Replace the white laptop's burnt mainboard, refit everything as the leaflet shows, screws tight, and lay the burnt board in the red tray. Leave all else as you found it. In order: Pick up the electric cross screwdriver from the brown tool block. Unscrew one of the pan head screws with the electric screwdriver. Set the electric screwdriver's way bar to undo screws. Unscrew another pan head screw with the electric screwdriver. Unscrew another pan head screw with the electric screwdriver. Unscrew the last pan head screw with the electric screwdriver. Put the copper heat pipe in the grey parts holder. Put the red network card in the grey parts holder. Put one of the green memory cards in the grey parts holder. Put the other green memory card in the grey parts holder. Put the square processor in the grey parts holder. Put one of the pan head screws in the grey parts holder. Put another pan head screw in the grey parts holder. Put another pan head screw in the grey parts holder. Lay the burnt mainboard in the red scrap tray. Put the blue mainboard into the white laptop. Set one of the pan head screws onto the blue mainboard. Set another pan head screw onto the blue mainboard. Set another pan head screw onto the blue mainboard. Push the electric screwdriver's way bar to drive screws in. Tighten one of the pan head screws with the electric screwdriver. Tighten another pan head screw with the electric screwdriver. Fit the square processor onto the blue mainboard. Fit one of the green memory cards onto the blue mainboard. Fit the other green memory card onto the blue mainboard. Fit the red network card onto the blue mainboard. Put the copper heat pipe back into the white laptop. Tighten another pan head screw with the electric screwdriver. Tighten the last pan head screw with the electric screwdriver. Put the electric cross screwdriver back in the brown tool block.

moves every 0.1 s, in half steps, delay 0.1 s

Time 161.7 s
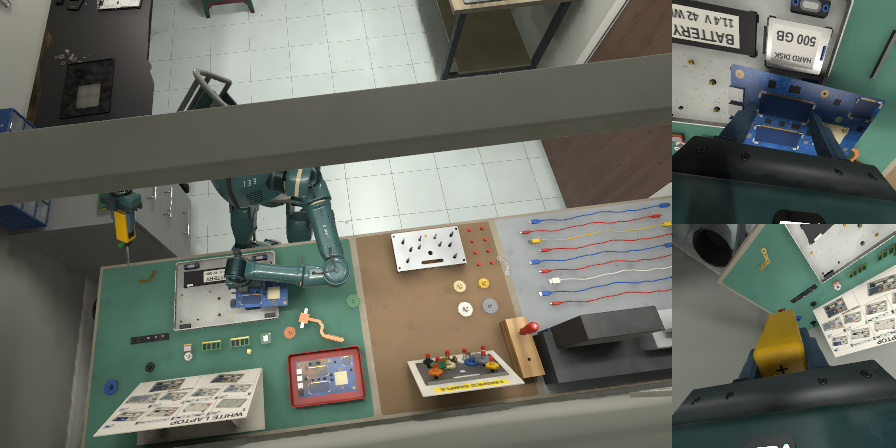C567 R319799374479582447593500464042e275788439 L407858343500600500600500505072e485813343

L456498501499502502500
L480498501
hold
hold
hold
hold
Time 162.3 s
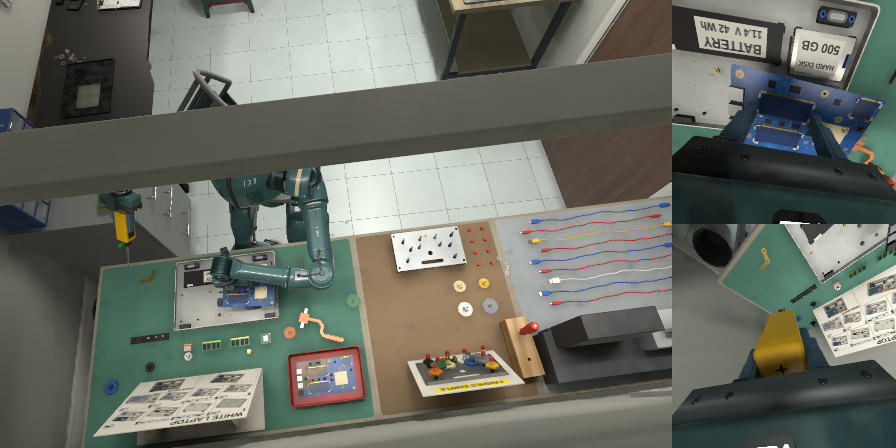C567 R319799374479582447593500464042e275788439 L399858344500600500600500504072e474813340

hold
B501497501
B503492502
B505486504
L498500499 B508480506
B510475507
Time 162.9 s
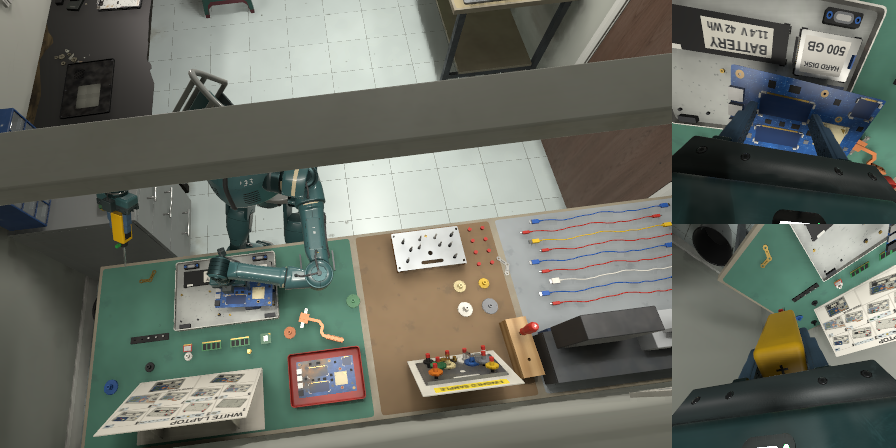C567 R316798373480582446594500465042e272788438 L396858343500600500600500504072e472813340

B511471508
B512468509
B513466510
B514464510
B515462511
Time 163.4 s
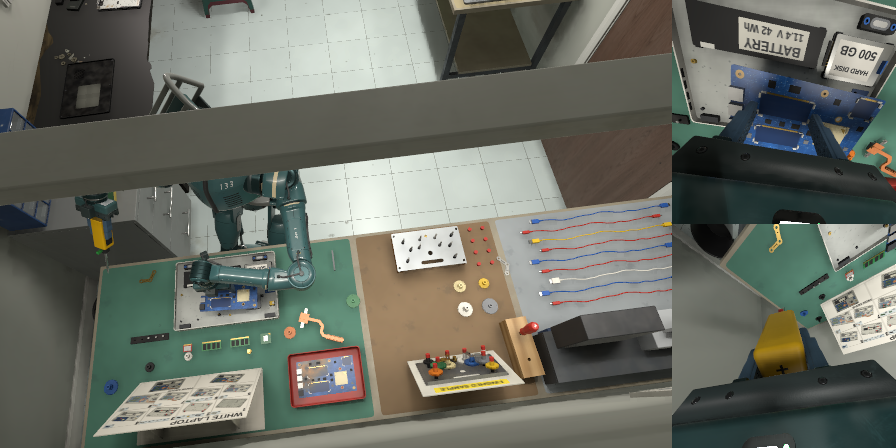C567 R301798367482582446595500468042e256788431 L382858340500600500600500508072e459813340

B515462511
B514463511
B513466510
B512469509
B511473507
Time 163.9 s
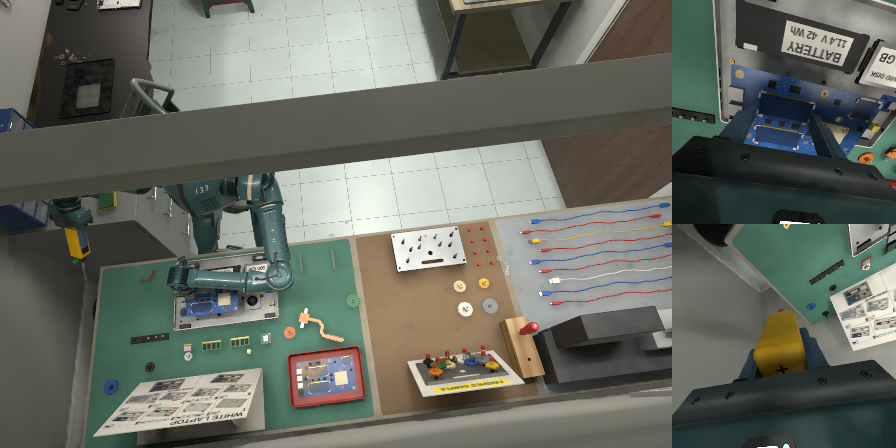C567 R284799360484582445596500472042e236788422 L366858336500600500599500511072e442813339

B509477506
B507482505
B504488504
B502494502
hold
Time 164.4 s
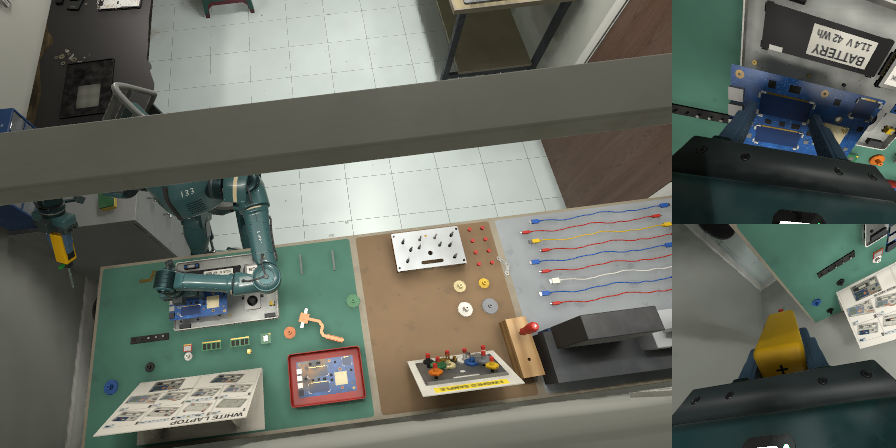C567 R275799356485582445596500474042e225788417 L357858333500600500599500513072e433813338

hold
hold
hold
L498518503
L497540505
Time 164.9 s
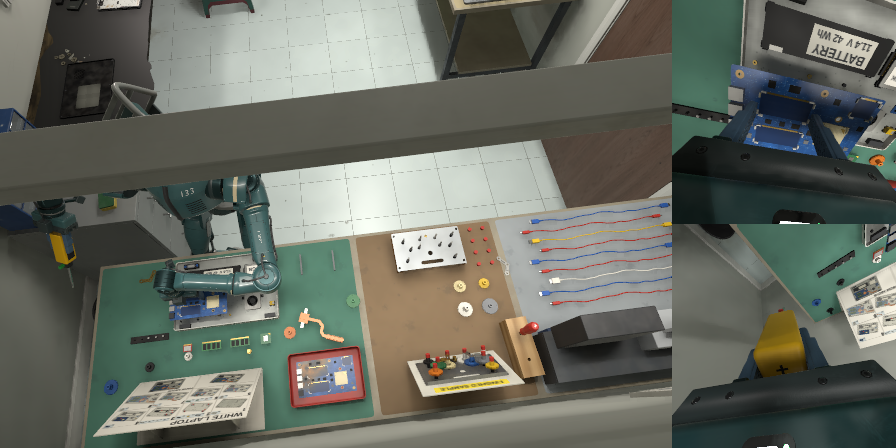C567 R275799356485582445596500473042e224788417 L357858333500600500599500513072e432813338

L495562507
L497570505
L499560504
L501538503
L500518500
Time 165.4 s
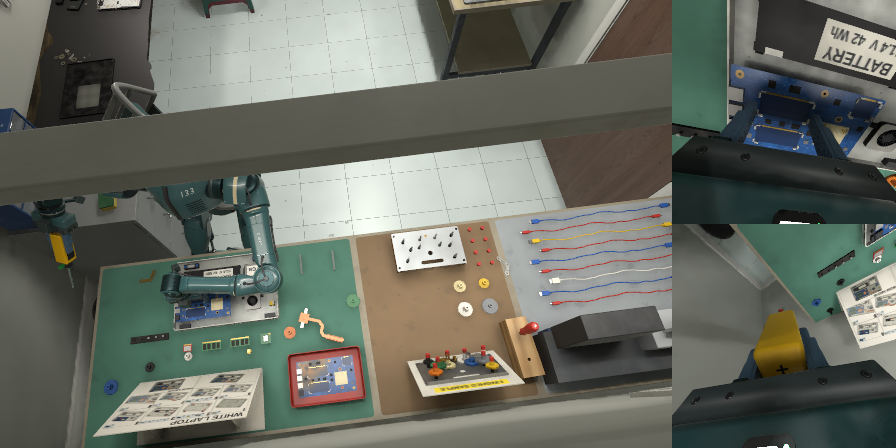C567 R275799356485582445596500474042e224788417 L357873335500600500599500513072e432820339

hold
hold
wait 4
L500504500
L500508500500502500500
L497510501
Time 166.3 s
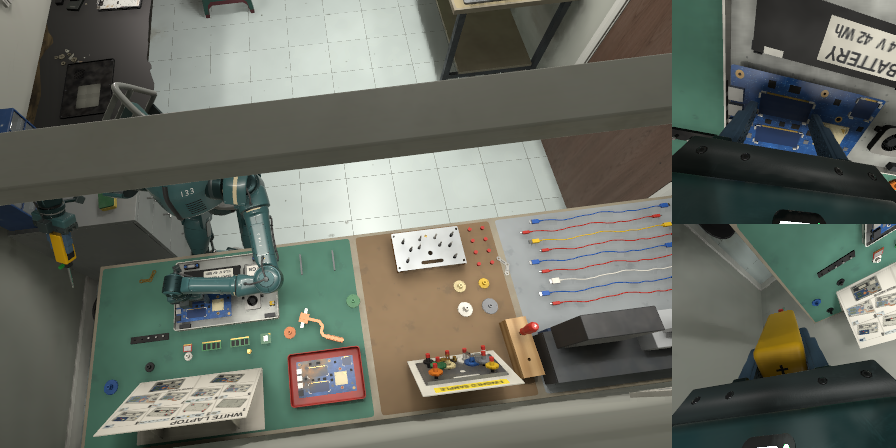C567 R275799356485582445596500474042e224788417 L357875334500600500599500513072e432821339

L497510501
hold
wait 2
L500500500
L502504501
L502506501
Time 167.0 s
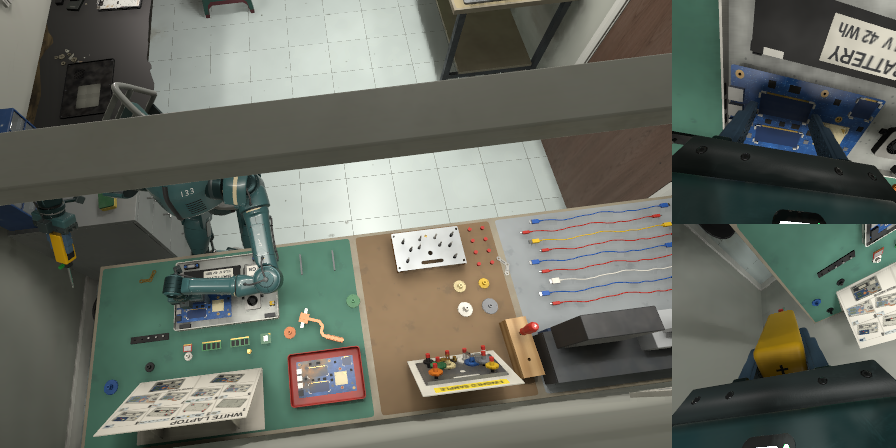C567 R275799356485582445596500474042e224788417 L356877334499600500599501512072e432822340

L503508499
L500498500
hold
hold
hold
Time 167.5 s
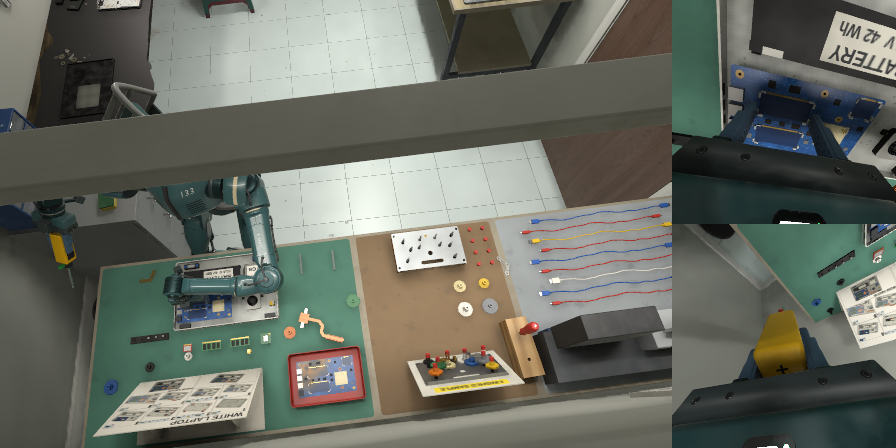C567 R275799356485582445596500474042e224788417 L356878334499600500599501512072e432822340

L500500500
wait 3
L500500500
hold
L501500498
L503500499
L503500502
hold
L501500503
hold
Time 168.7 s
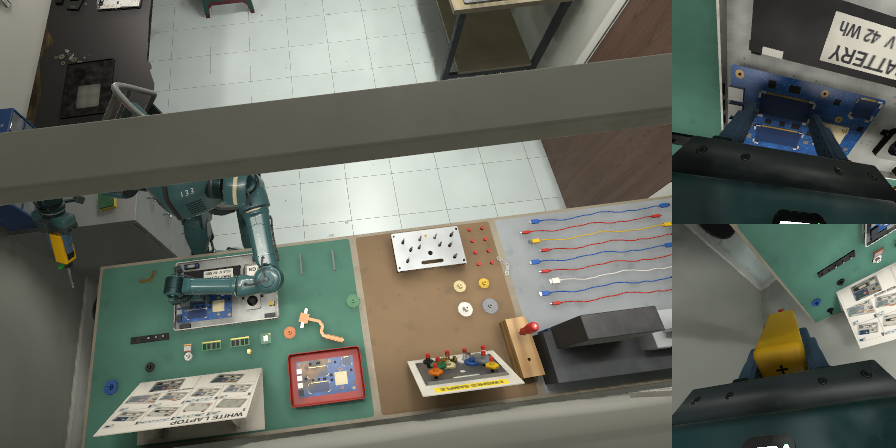C567 R275799356485582445596500474042e224788417 L356878334499600500599501512072e432822340

L499500502
L500500500
L498500499
L501500498
hold
hold
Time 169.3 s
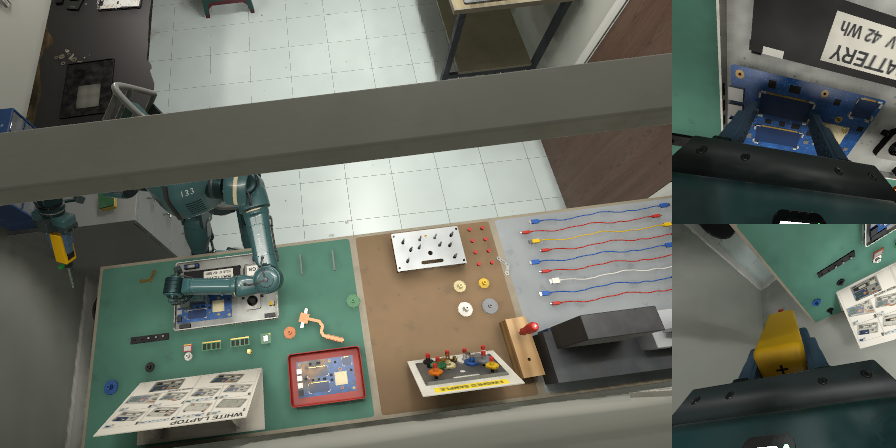C567 R275799356485582445596500474042e224788417 L356878334500600500599500513072e432822340

L502500501
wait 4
L500502500
L500506500
L499508502
L499508502
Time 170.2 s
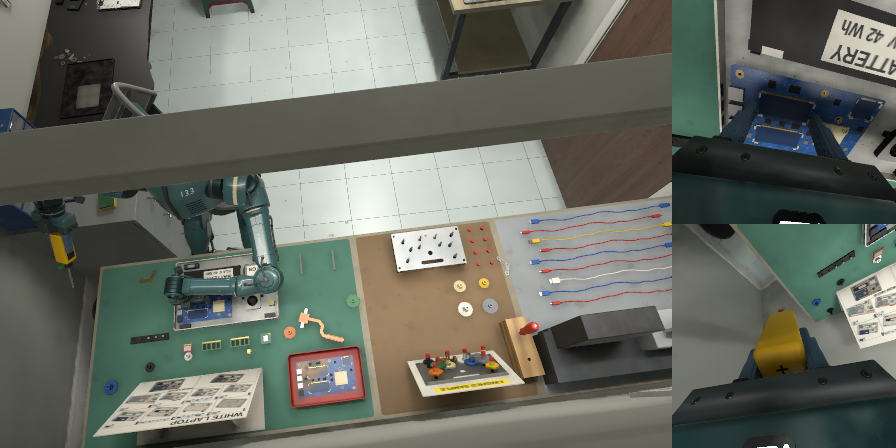C567 R275799356485582445596500474042e224788417 L356879334500600500599500513072e432823340

L500498500
hold
hold
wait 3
L500500500500500500514
L500500500500500500510
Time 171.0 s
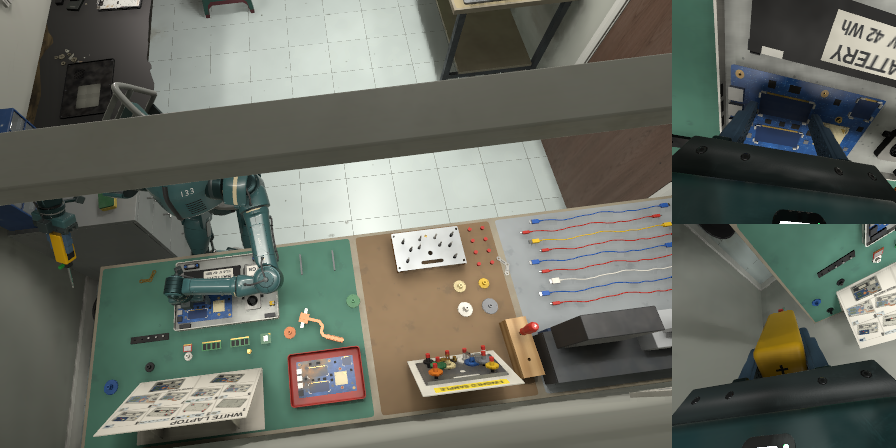C567 R275799356485582445596500474042e224788417 L356879334500600500599500512072e432823340

hold
hold
L500492500
L500482500
L495466494500502500500
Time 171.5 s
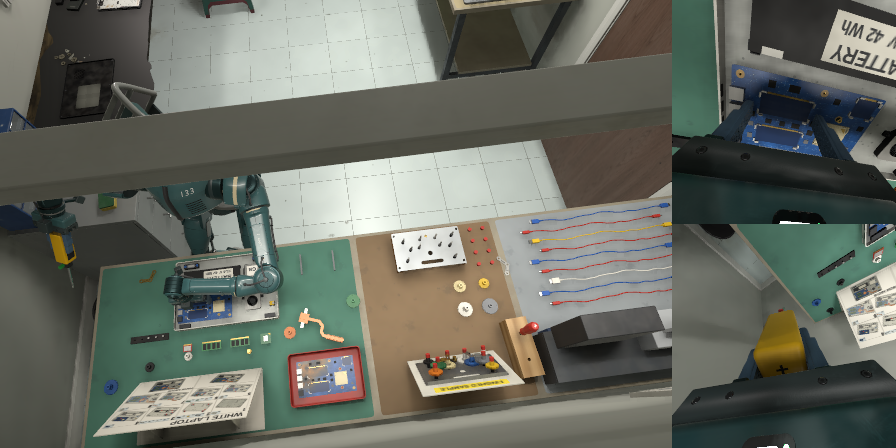C567 R275799356485582445596500474042e224788417 L356879334500600500599500512082e432822340

L485450483500504500500
L466454462500510500460
L444478440500516500460
L431498423501518498460
L427506418500520500460
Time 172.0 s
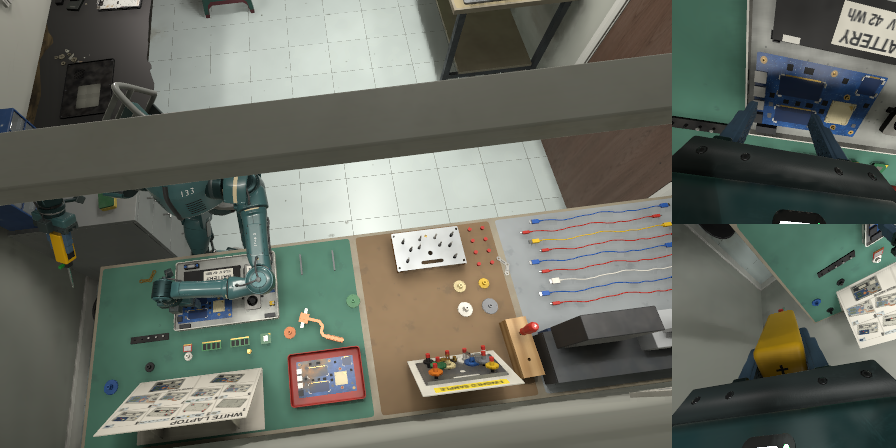C567 R275798356485582445596500473042e224788417 L350870327500600500600500506067e425817337

L427508418498520499460
L429510420498520499465
L440514432497516501500
L461520454497512501500
L481518475
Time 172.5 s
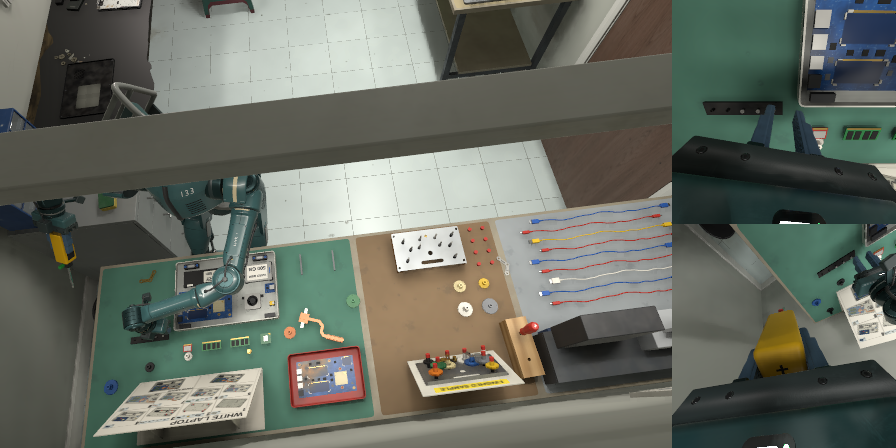C567 R275799356485582445596500473042e224788417 L332872307501600501599499489022e400814337

L494510491
hold
L500502500
hold
hold
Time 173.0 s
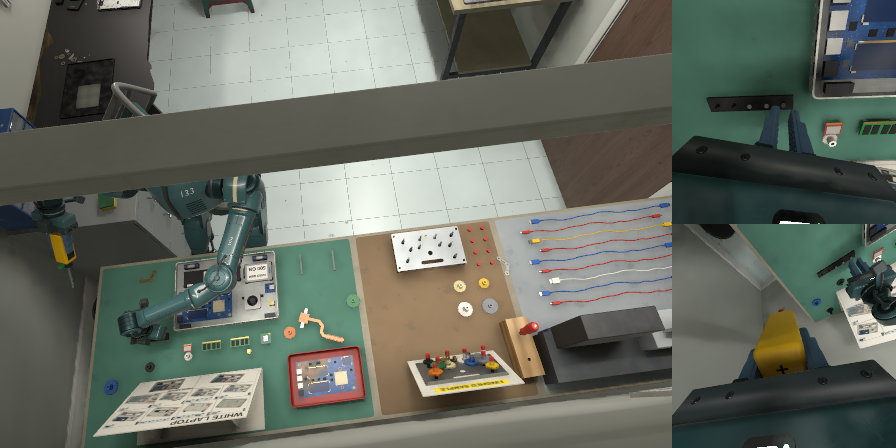C567 R275798356485582445596500474042e224788417 L329874304501600500599499487014e396815338

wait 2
L502506501
L501514503
L501522503
L499526504
L501522503
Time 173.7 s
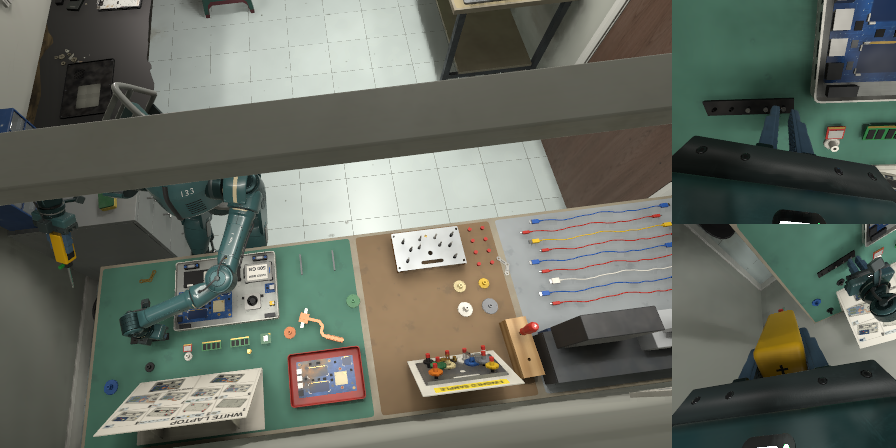C567 R275799356485582445596500474042e224788417 L329877304501600500599499487014e396816338

L499516502
hold
L500502500
hold
L500500500500500500495
hold
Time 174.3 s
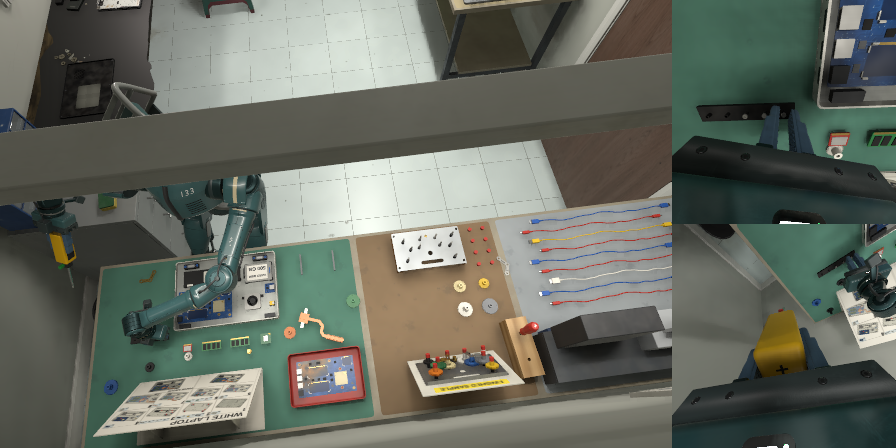C567 R275799356485582445596500474042e224788417 L329880305501600500599499487014e396818339

hold
L500498500500500500497
hold
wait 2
L500498500
L500492500
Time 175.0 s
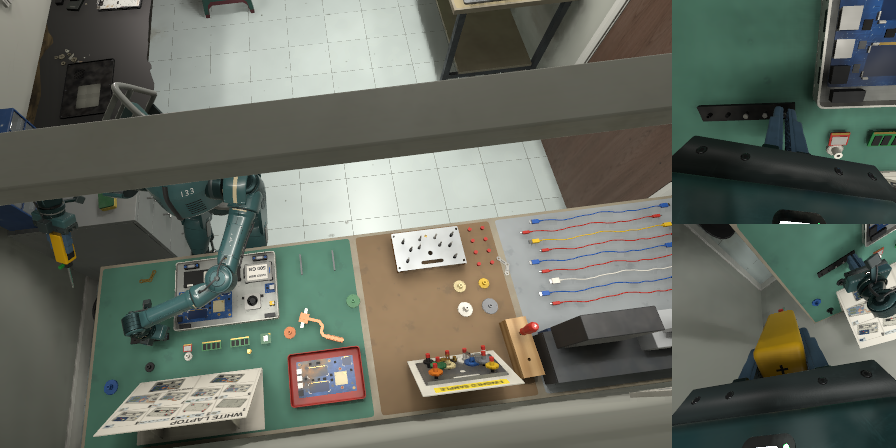C567 R275799356485582445596500474042e224788417 L329880305501600500599499487005e395818339

L500484500
L504474508
L509464523500496500500
L515462549502490501500
L522476578502484501500
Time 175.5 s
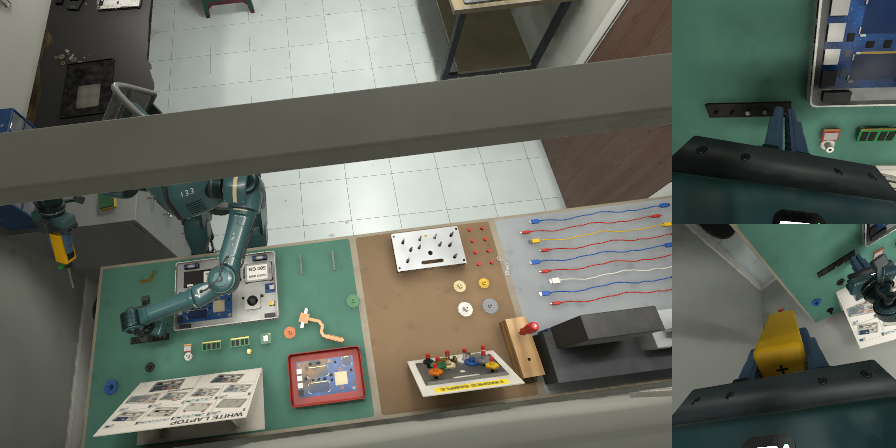C567 R275799356485582445596500474042e224788417 L330874308500600499599499489005e398816338

L528488597502480501500
L531494604500480500500e553522500
L531496604503480499500e545518502
L528500600503480499500e534518504
L524506582503484499500
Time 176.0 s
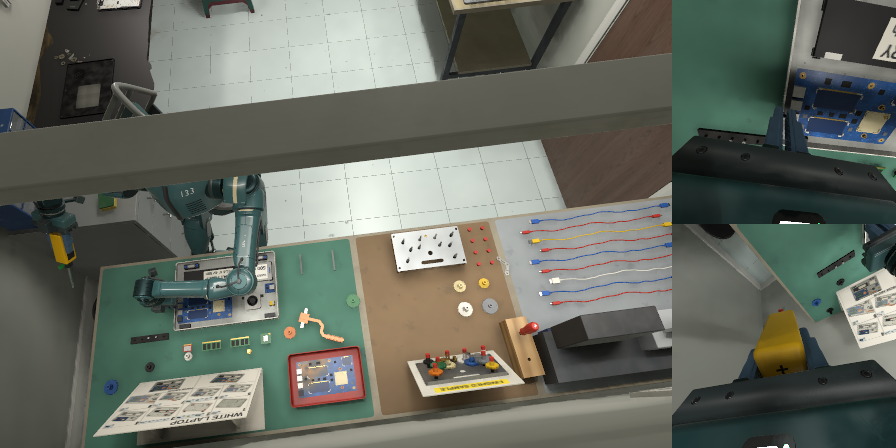C567 R275798356485582445596500474042e224788417 L337871332500600500600500506005e412818336

L516514555501490498500
L508516527501494498500
L502510511
L501504503
hold
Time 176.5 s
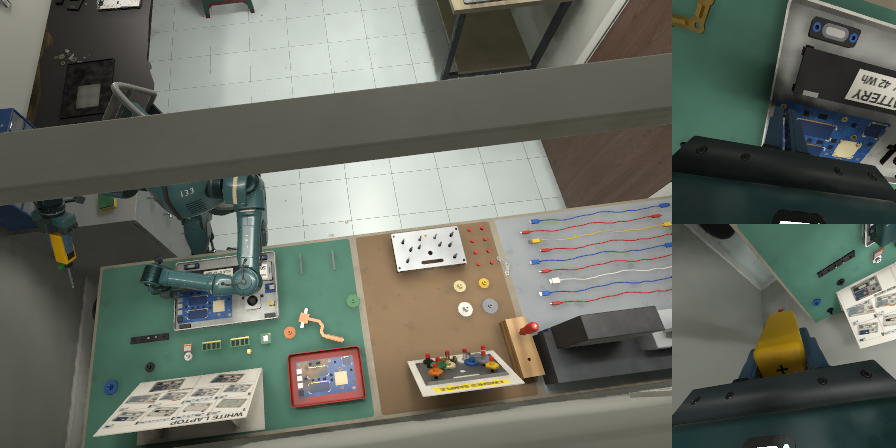C567 R275799356485582445596500473042e224788417 L340873342500600500599500513005e415821337

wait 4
L500506500
L500514500
L502518501
L502516501
L500514500
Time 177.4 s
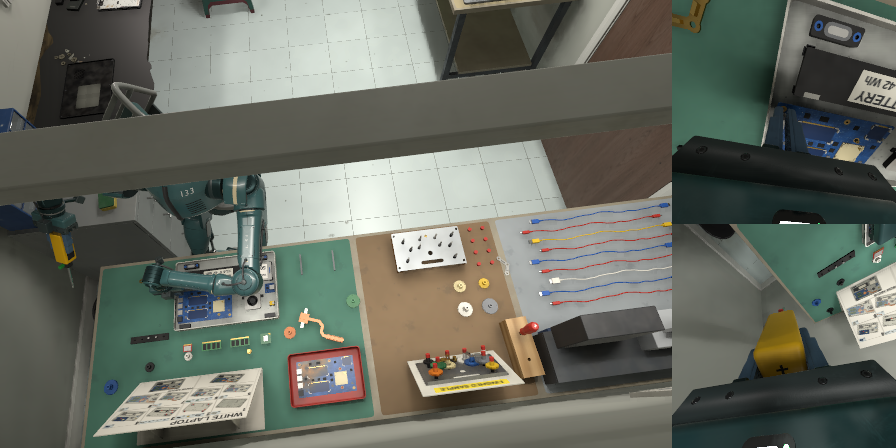C567 R275799356485582445596500474042e224788417 L340876342500600500599500512005e415822338

L500512500
L500510500
L500510500
hold
L503502502500500500500
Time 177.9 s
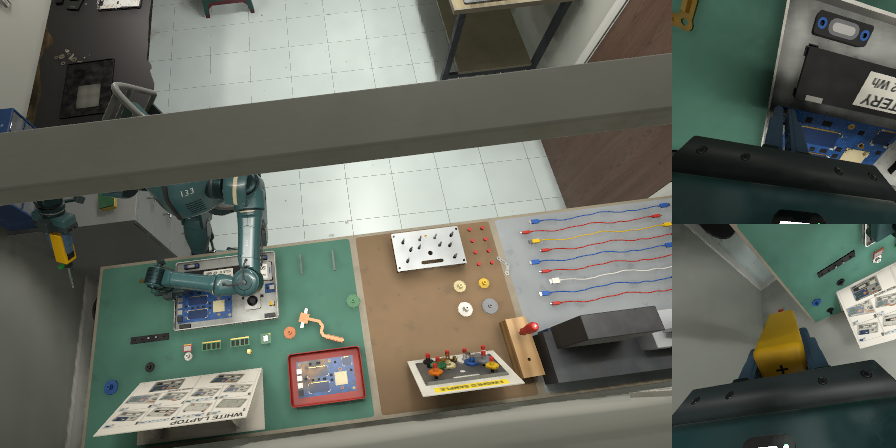C567 R275798356485582445596500474042e224788417 L340879342500600500599500512005e415824338

hold
hold
L502500501501500498514
L502500501501500498509
hold
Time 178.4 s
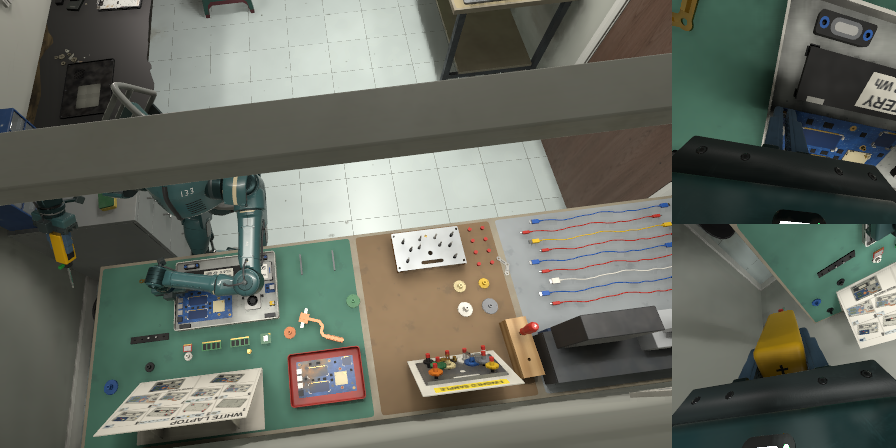C567 R275799356485582445596500473042e224788417 L340879342499600500599501512006e416824338

hold
L500496500
L500488500
L498478496
L490466479500504500500
